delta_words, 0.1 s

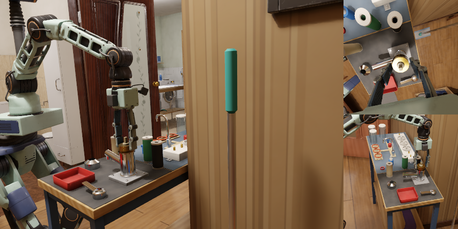R -167 237 864, 0 100 -1, 74 0 -67, 60. Camera 365, -1 17 99, 100 5 0

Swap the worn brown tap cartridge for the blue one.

R right 0 close 21
